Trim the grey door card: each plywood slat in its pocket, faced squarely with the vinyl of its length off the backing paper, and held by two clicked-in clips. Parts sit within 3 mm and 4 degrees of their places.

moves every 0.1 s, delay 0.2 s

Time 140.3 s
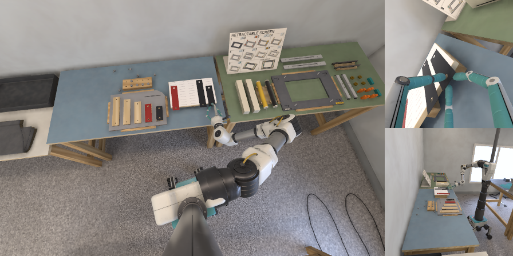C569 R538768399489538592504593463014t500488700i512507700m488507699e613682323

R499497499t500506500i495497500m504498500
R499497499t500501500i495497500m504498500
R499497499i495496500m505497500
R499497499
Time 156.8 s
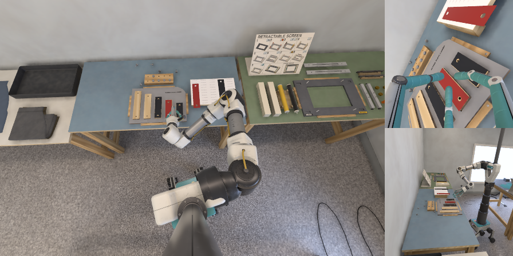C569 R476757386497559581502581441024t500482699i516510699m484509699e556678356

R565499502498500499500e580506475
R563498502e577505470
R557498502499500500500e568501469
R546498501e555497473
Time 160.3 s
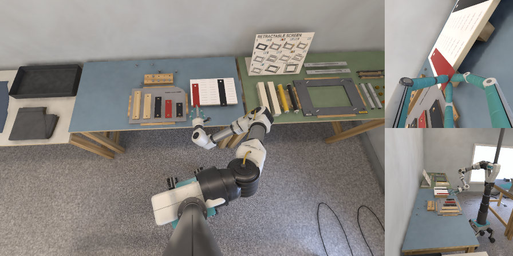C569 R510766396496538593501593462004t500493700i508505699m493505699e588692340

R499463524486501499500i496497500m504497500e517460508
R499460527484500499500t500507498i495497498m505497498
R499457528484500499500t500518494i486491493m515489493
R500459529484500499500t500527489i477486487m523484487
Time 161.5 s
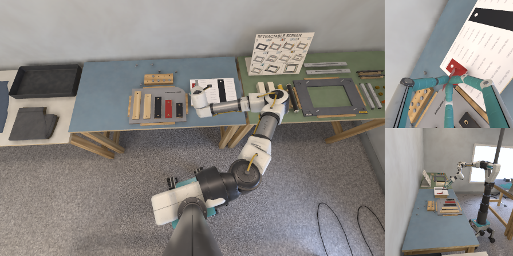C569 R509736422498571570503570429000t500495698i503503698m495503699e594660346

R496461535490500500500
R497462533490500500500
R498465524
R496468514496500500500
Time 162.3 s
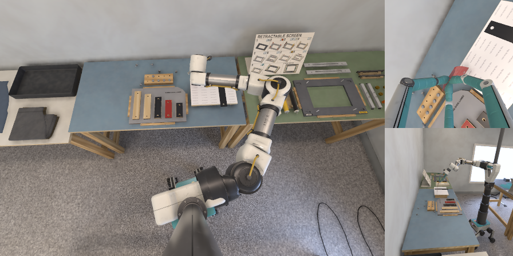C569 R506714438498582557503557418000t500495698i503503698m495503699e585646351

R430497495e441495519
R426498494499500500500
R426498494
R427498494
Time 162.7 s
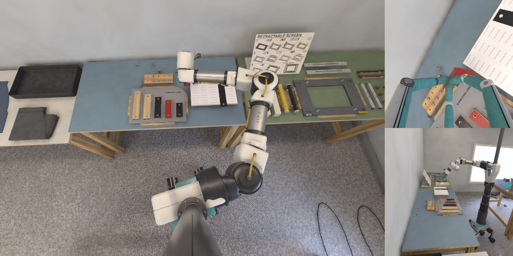C569 R487713437498583556504556417000t500495698i503503698m495503699e567644357

R427498494499500500500
R427498494
R427498494e428501498
R426499494499500500500
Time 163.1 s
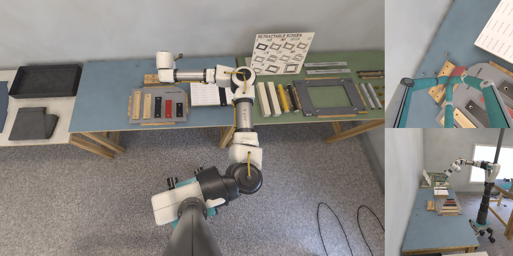C569 R460712436499584555504555416000t500495698i503503698m495503699e545645360

R426498495
R427500494
R432510494500500501500
R439523494
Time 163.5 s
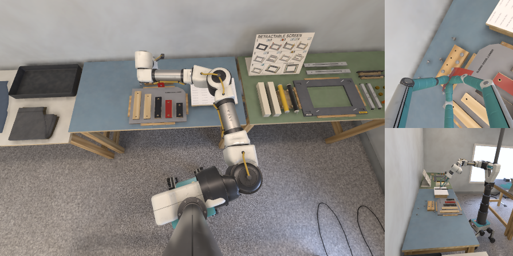C569 R439713435499585553504553416000t500495698i503503698m495503699e520646356

R453536494
R467540493
R483535489500500500500
R493525483
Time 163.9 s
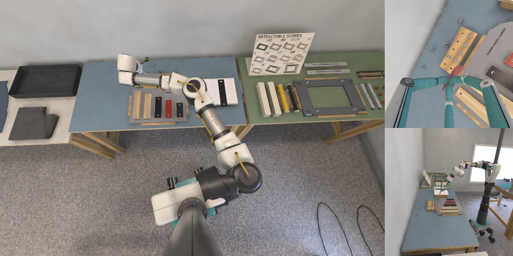C569 R421721434499585553503553415000t500495698i503503698m495503699e501654349

R500514476498500500500e507502504
R502506470497500500500
R502501466496500500500
R502501463494500500500
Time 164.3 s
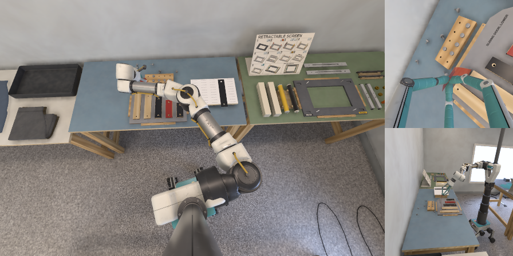C569 R418730429499586552503552415000t500495698i503503698m495503699e502656349

R501504463491500499500
R501506466489500499500
R500508471489500499500
R500508478491500500500
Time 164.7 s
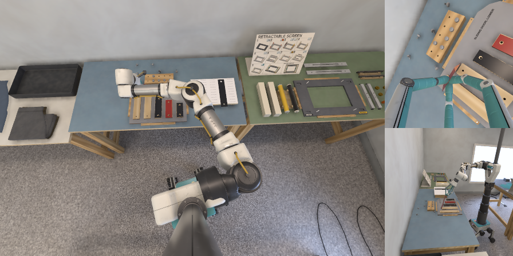C569 R418731417499589546503546411000t500495698i503503698m495503699e505655351

R500505486
hold
hold
hold
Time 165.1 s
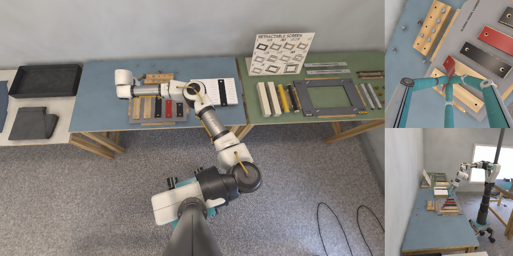C569 R419734410499593537503537407000t500495698i503503698m495503699e506656351

R500499499500500499500
hold
hold
hold
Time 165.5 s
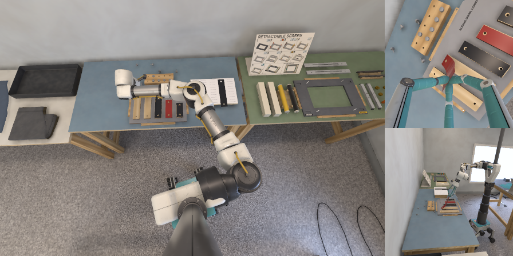C569 R419734410499593537503537407000t500495698i503503698m495503699e506656351

R492501495500499495500
R485505492500499491500
R477513484501499486500
R476520478504499483500
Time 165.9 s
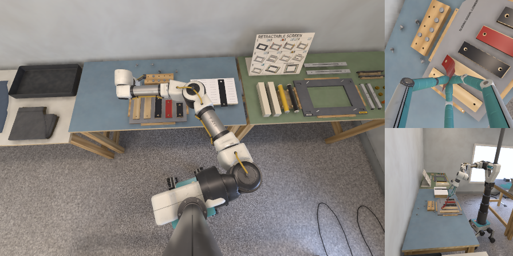C569 R418734409501593537505537407000t500495698i503503698m495503699e500657348

R483527470509498486500
R492532465514497490500
R502535464518496495500e508516504
R509539463521496498500e516517508
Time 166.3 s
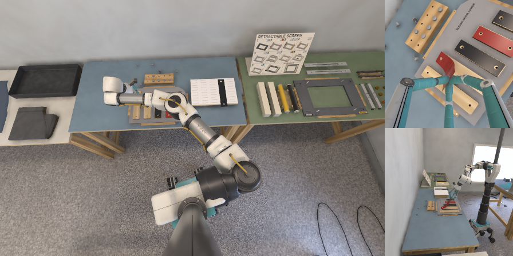C569 R413742402517588543514542410000t500495698i503503698m495503699e487663339

R512540464523495501500e513519507
R512542465523495501500e510532500
R511542469523495502500e508545493
R510542472523495501500e506558485
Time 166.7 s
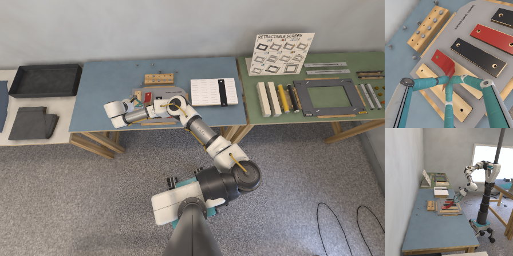C569 R415753393516576562518560422000t500495698i503503698m495503699e491669341

R509540475523495501500e506563479
R509537478521495501500e507562476
R506528482516496501500e507548479
R504518487e505533484
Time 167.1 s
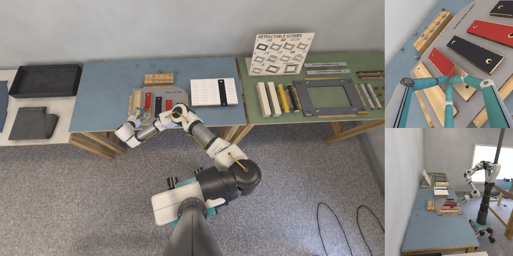C569 R418767385511556582522580443000t500495698i503503698m495503699e492688335

R502508492
hold
R500500498501500500500
R500500499
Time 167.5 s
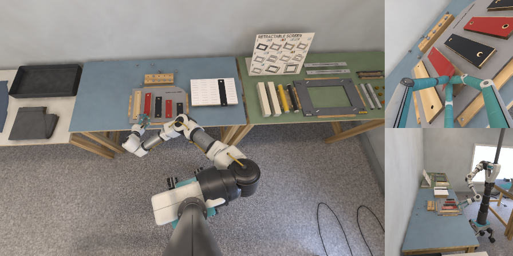C569 R419772382509549587522584450000t500495698i503503698m495503699e494696331

hold
hold
hold
R500499498e504506499
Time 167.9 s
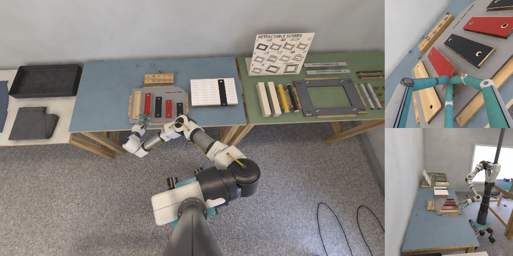C569 R419772382509549587522584451000t500495698i503503698m495503699e494697331

R500499497500500501500e506509498
R501500497500500503500e510510500
R503499498500500508500e514508505
R504501498500500512500
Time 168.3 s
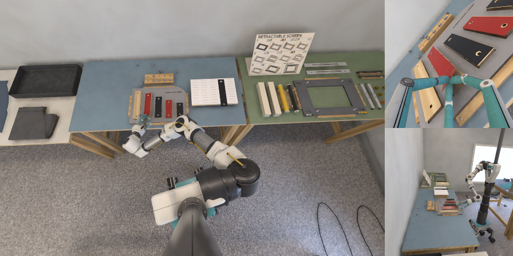C569 R419772382508549587522584451000t500495698i503503698m495503699e495699331

R505501499500500514500
R504501499500500513500
R502500499
R501499499500500504500
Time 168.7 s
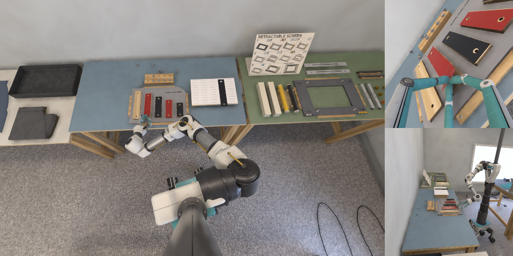C569 R419772382502550587511586450000t500495698i503503698m495503699e501701334

hold
R500499499
hold
hold
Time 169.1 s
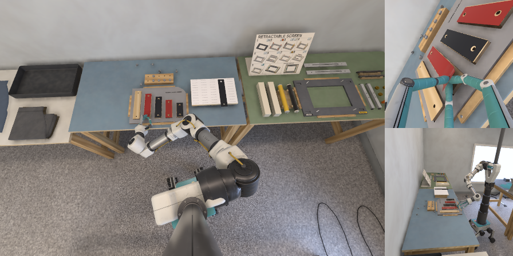C569 R420773382499550587506586450000t500495698i503503698m495503699e503701334

hold
hold
R500500500
hold
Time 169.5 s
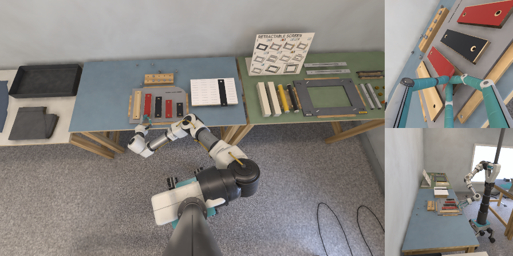C569 R420773382499550587506587450000t500495698i503503698m495503699e503701334

hold
hold
Rt500515494i483489491m519489491
Rt500505498i494496497m507496497
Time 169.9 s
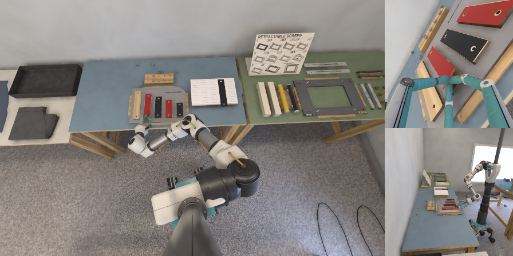C569 R420773382499550587506586450000t500495698i503503698m495503699e503701334

Rt500499500i501500500m499500500
Rt500499500i501500500m499500500
Rt500498500i501500500m498501500
Rt500498500i502501500m498501500
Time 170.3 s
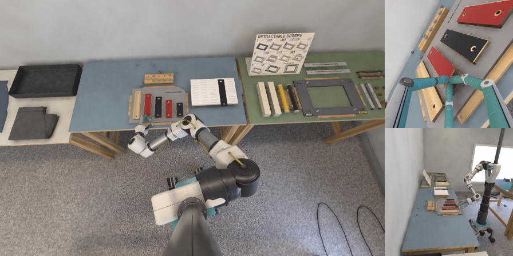C569 R420773382499550587506587450001t500493699i504504699m494504699e503701334

Rt500494500i506503500m495503500
Rt500492500i510504500m493504500
Rm492504500
Rt500497501i504501501m492503501
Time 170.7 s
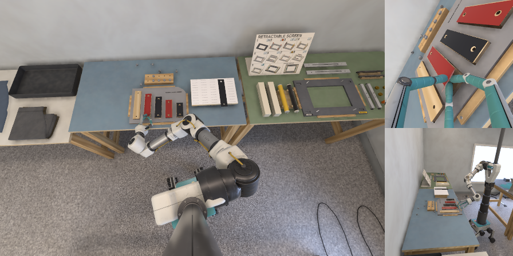C569 R420773382499550587506587450011t500487699i510507699m491506699e503701334

R499499497i501501501m492503502
R499499491i501501501
R500500484m492502502
R500500475
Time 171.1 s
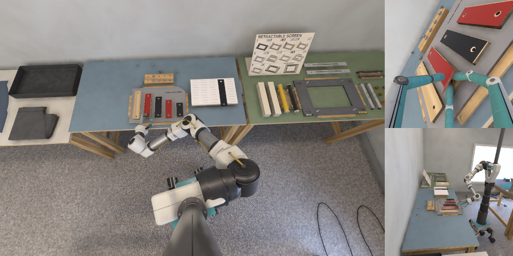C569 R420773381500550587506587450018t500484700i514508699m487508699e502701334

R500500471
R500499476m499501500
R500498486500500500500m504499500
R501494501496500502500m505499499
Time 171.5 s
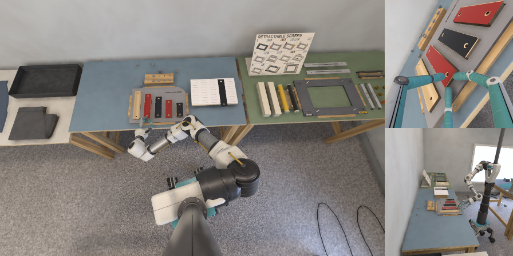C569 R420773374499550587506586450023t500484700i515508700m481510700e502703333

R502490516493501504500
R502490532493501504500
R500493544e510485516
R498497551e505485512
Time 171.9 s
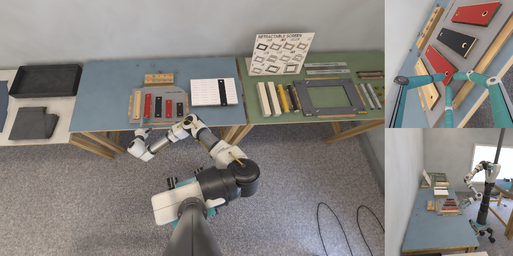C569 R420771377498555584503584445020t500484700i515508700m485509699e505701336

R497499551
R497505540
R498510526
R499510510
